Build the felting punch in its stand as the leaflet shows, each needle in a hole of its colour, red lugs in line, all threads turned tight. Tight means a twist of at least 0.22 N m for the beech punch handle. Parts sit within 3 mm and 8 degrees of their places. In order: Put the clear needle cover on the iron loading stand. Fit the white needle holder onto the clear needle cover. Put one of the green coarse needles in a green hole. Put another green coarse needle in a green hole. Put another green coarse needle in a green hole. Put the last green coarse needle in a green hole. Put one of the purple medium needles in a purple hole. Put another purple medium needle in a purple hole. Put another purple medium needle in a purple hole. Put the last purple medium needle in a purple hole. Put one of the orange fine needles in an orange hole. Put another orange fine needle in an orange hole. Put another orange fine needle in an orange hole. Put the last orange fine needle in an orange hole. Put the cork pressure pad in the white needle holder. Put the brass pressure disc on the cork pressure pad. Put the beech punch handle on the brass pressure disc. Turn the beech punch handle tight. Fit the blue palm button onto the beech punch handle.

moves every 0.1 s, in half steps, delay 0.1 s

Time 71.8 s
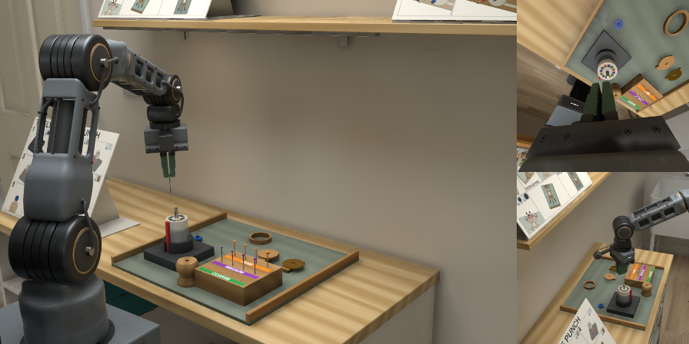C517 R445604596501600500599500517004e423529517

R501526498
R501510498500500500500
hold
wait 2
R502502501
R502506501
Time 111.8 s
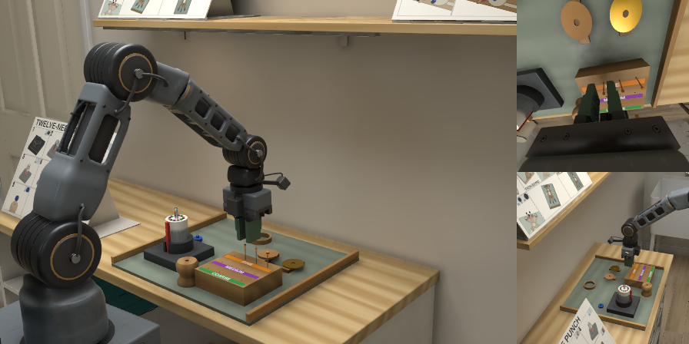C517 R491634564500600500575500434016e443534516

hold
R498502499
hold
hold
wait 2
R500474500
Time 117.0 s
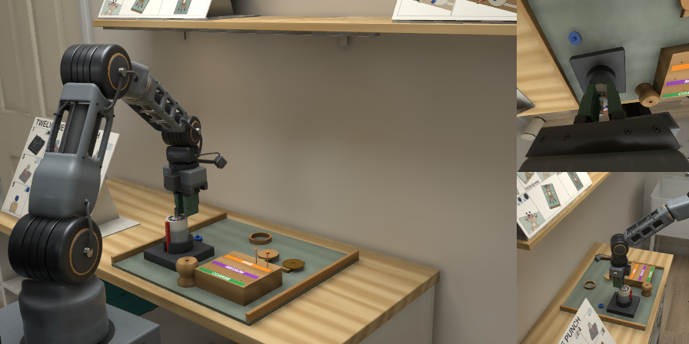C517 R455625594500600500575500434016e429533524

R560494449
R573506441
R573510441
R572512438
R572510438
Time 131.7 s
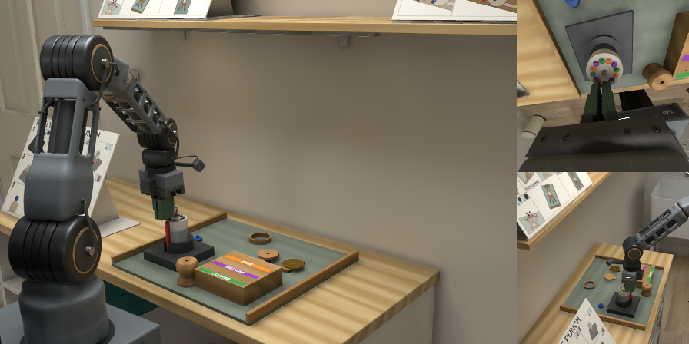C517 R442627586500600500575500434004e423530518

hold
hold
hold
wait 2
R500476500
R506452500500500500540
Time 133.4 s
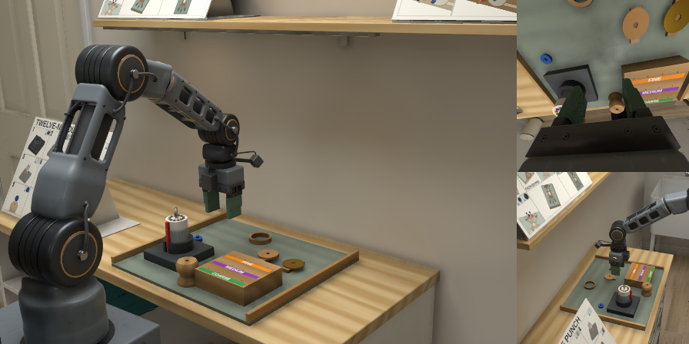C517 R481628585500600500575500434058e441538525

R584562499
R578558499
R557552499
R531542501
R513524501
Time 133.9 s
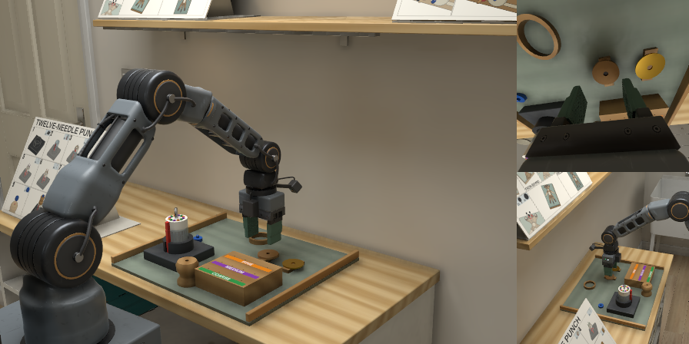C517 R500643585499600500575500434058e453549531

R503508500
hold
hold
R499514502
R500526503
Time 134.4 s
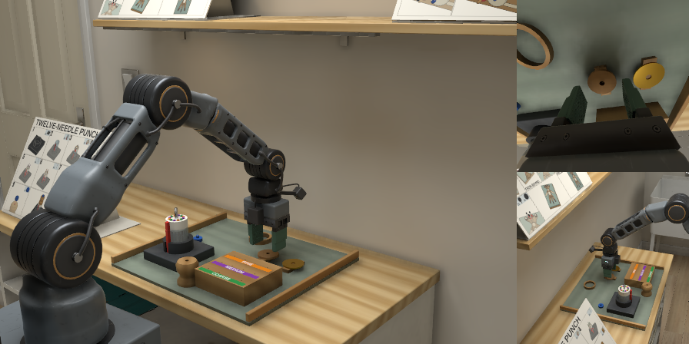C517 R501645585500600500575500434058e454550532

R500528503
R499524502500500500486
R498516499
R500508500
R500502500
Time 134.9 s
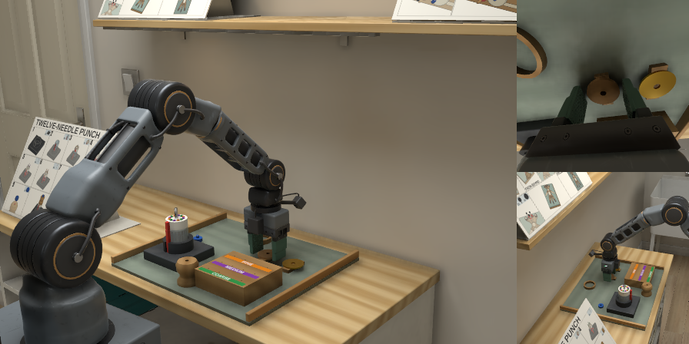C517 R501651585500600500575500434052e455552533

hold
hold
R500500500500500500495
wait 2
R497476500
R487450502
R459436504
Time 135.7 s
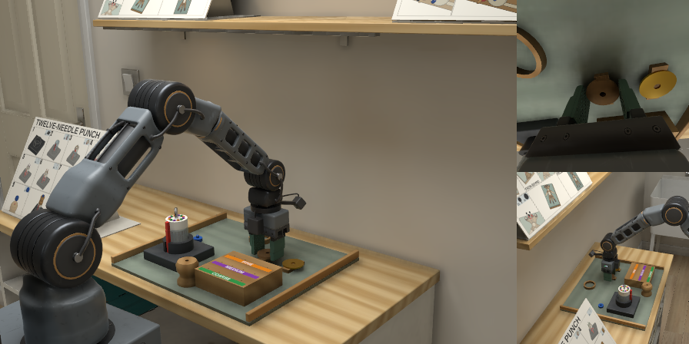C517 R500648585500600500575500434048e453550532

R434434506
R422432507
R420434507
R418434508
R418436508
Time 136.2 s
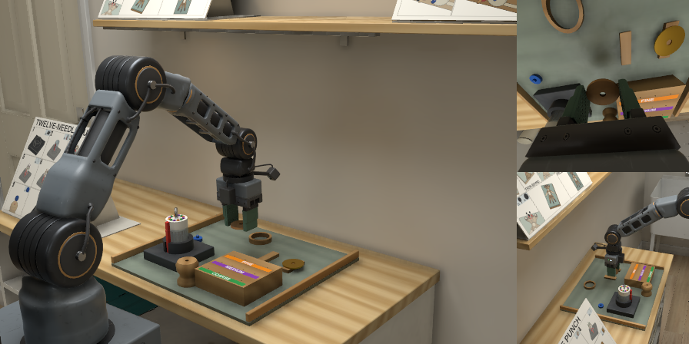C517 R482630587501600500575500434048e439537525

R411442510
R406456508
R403476508
R407492509
R431508509
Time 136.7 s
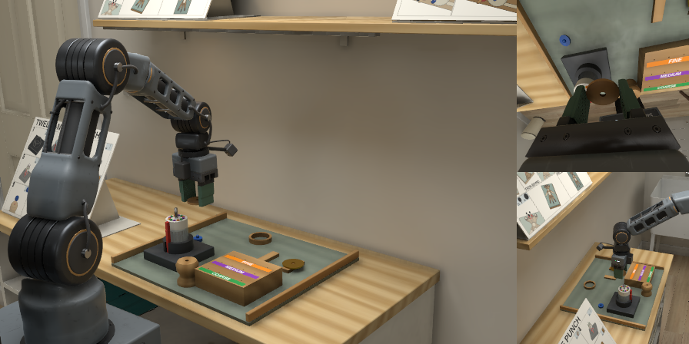C517 R456618589501600500575499434048e426531519

R458520506
R483516501502500501500
hold
R500500500
hold
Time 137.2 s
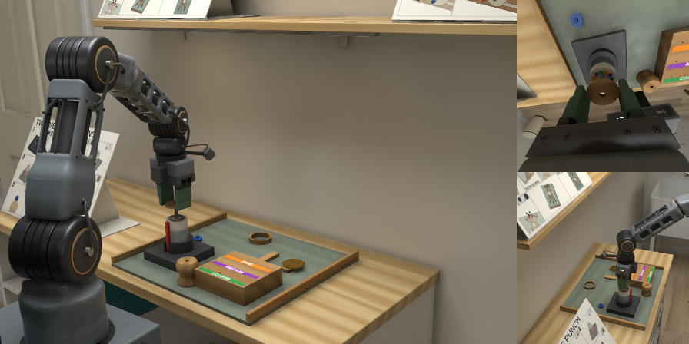C517 R448621590500600500575500434048e425531519

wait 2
R500502500
R500506500
R500510500
R501512498
R501510498
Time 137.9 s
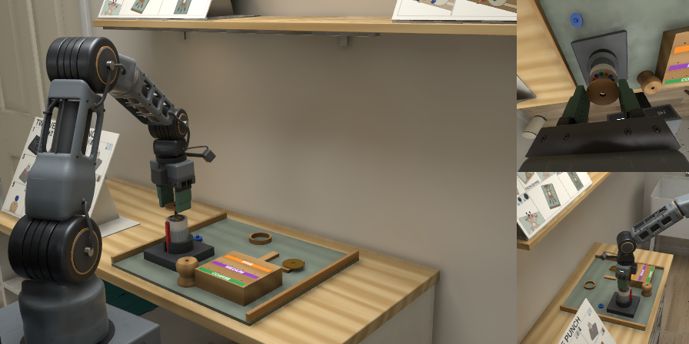C517 R448623590500600500575500434048e425531520

hold
hold
hold
R500508500
R500518500
R500520500
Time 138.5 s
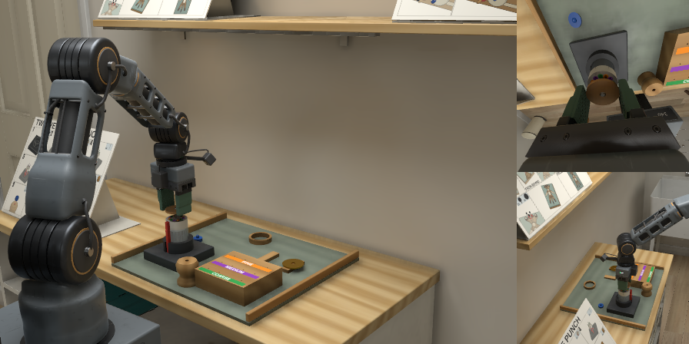C517 R448625590500600500575500434048e426531521

R502516501500500500510
R500512500
hold
hold
R500500500
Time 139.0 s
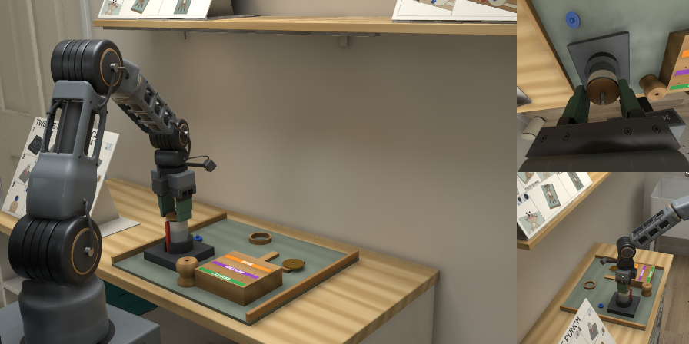C517 R448628590500600500575500434054e426532522

hold
hold
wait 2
R500478500
R504454498
R528444492
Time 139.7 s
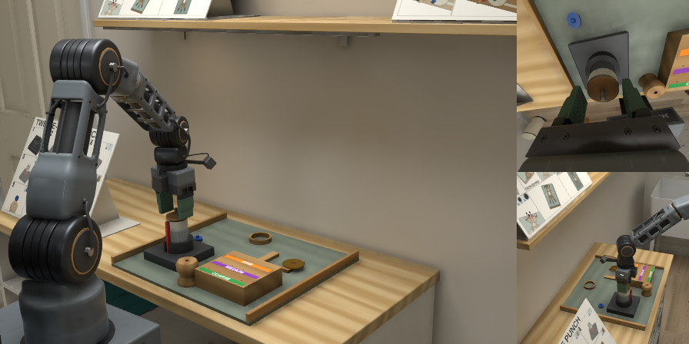C517 R449623590500600500575500434058e425531520

R556448485
R578470478
R589494474
R595514474
R593524475
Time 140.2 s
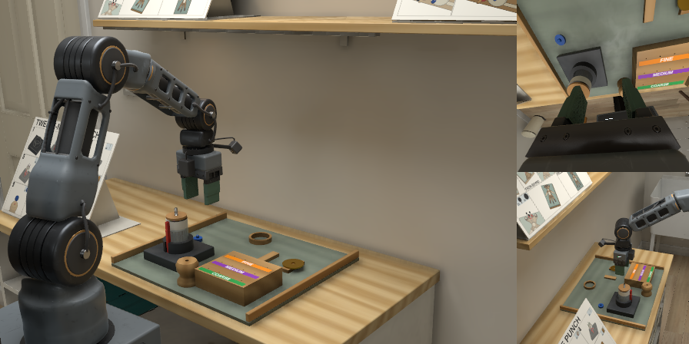C517 R469617584500600500575500434058e432531517

R589536474
R585546476
R585550476
R583550477498502499500
R582550476
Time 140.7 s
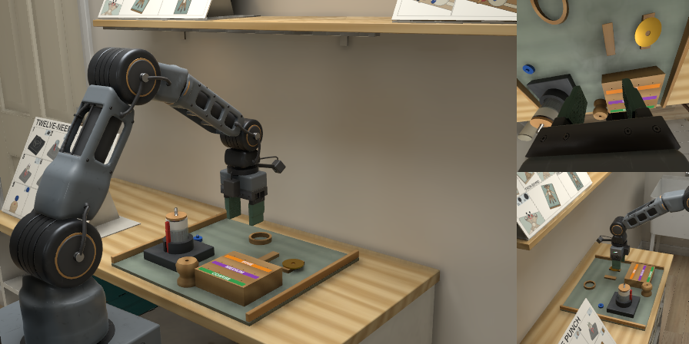C517 R493629577499600500574500433058e445538522

R581552477
R581552477
R575550478
R553544485
R528536492
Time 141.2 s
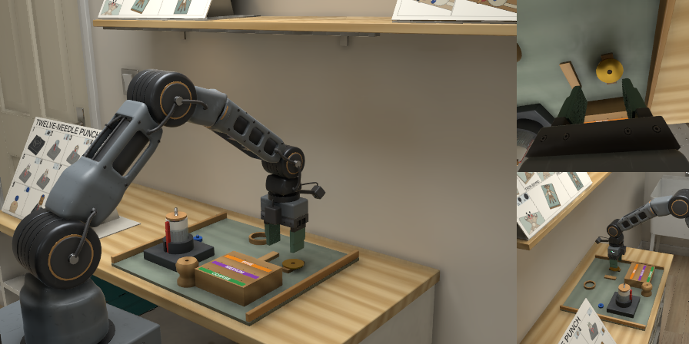C517 R512641572499600500574500433058e457547525

R510520498
R503506500
hold
R500500500
R500502500
R500512500
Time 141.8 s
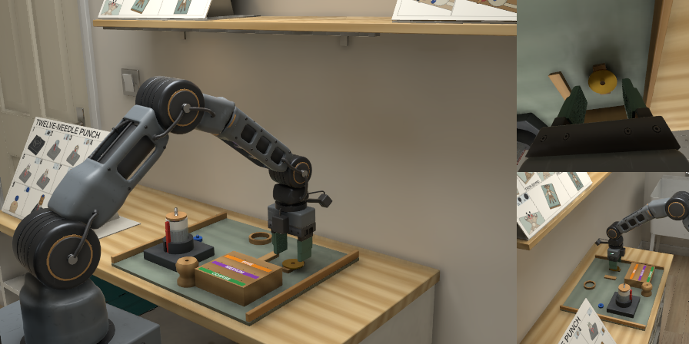C517 R515645571500600500574500433058e460550526

R502524501
R502528501
R502522501500500500486
R500514500
R500506500
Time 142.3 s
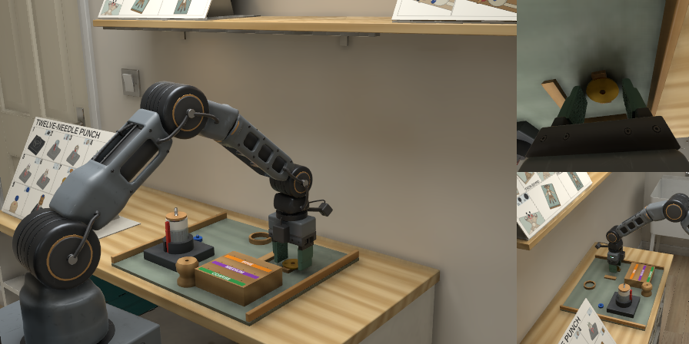C517 R515651572500600500574500433056e462553527

R500502500
hold
hold
R500500500500500500495
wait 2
R495476503
R485450505
R455438512
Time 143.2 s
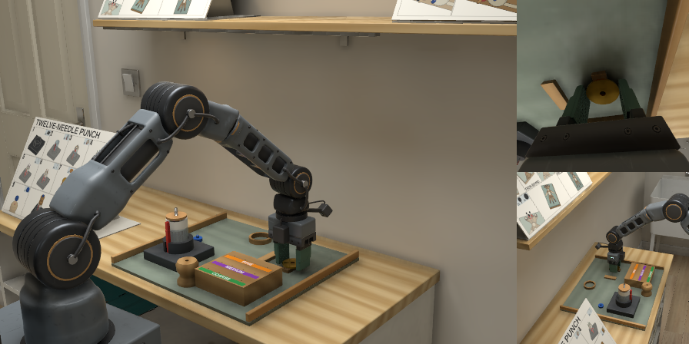C517 R514648572500600500574500433048e460550526

R426440518
R412442524
R411442526
R412444524
R410444525
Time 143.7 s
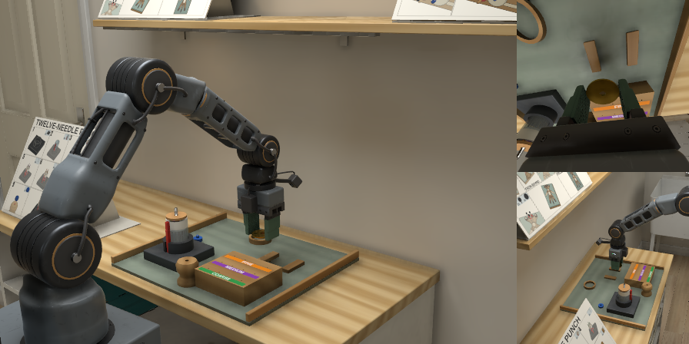C517 R494632577500600500574499433048e444538522

R408444526
R408448526502498501500
R403460527
R398474528
R398488528
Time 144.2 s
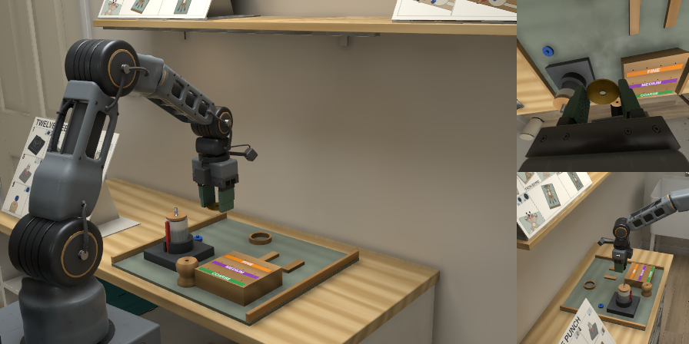C517 R468619584501600500575500434048e430531518

R403500527
R428512519
R458520511
R483516507
hold
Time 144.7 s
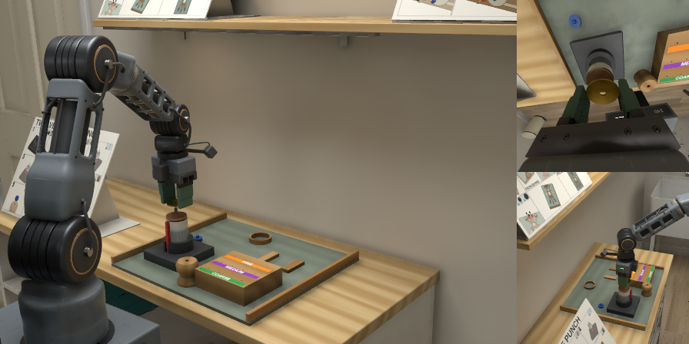C517 R449620589500600500575500434048e425530518

hold
hold
R500502500
R500506500
R500510500
R500512500
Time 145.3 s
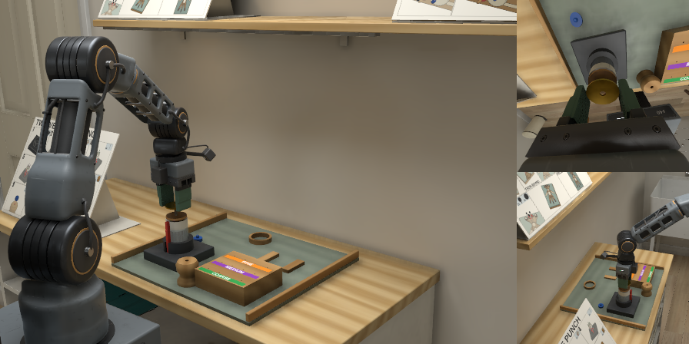C517 R448622590500600500575500434048e425531519

R500508500
R500504500
hold
hold
hold
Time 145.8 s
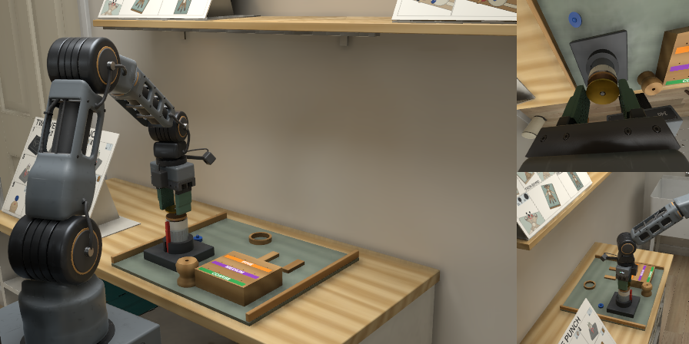C517 R448623590500600500575500434048e425531520

R500510500
R500520500500500500510
R502516501
R500506500
hold
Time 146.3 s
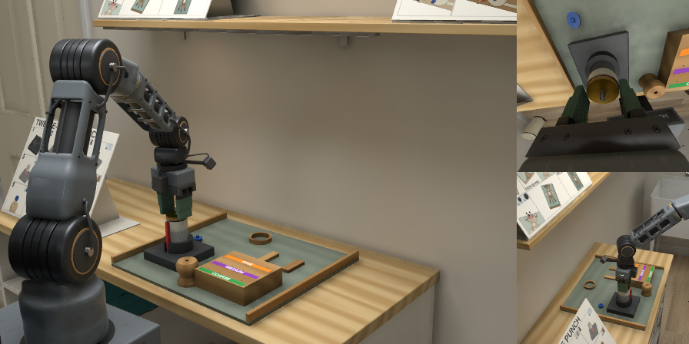C517 R448626590500600500575500434058e426532522

hold
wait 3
R501478498500500500506
R502458494500494500500
R507458477500470500500
R510470461500444500500
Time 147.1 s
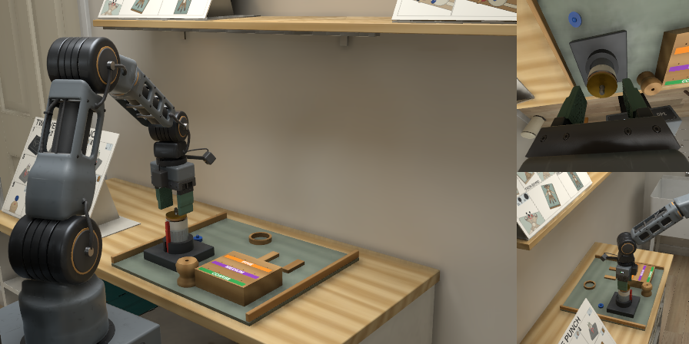C517 R449622589500600500576500435063e425531519

R514476451498432499500
R515478449498432499500
R515480449498432499500
R514482451498432499500
R513482448497430500500
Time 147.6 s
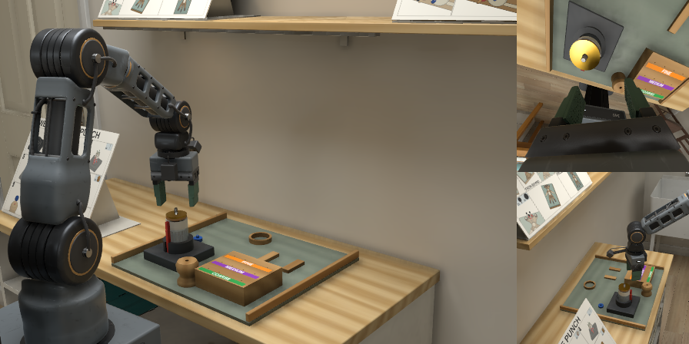C517 R452614575500600500600500495064e422526505

R513486448497430500500
R517492441500430500500
R518502436500432500500
R513530448498444499500
R508560467498458499500
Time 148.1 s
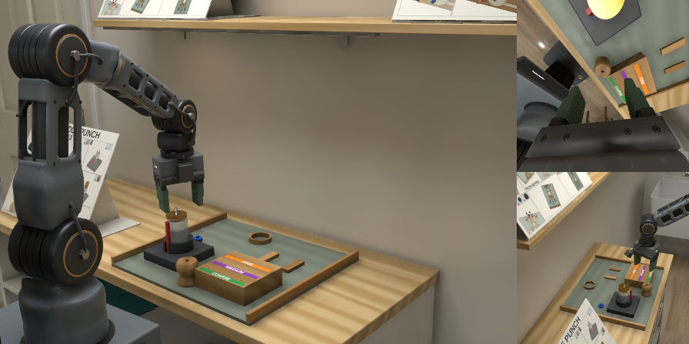C517 R457613560500600501583500556064e419524495

R505582486498470499500
R502588494500480500500
R500572500500488500500
R500550500500492500500
R498526499
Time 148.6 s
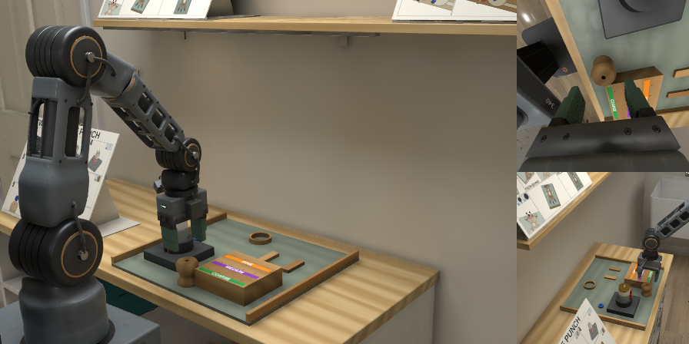C517 R458633557500600500568500573064e425526505

R500508500
hold
hold
hold
R500522500
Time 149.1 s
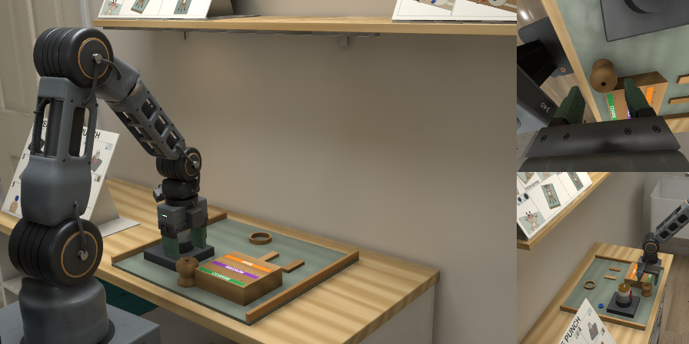C517 R457635557500600500567500574064e426526505

R500546500
R502554501
R501548498500500500460
R501528498500500500460
R500510500500500500460
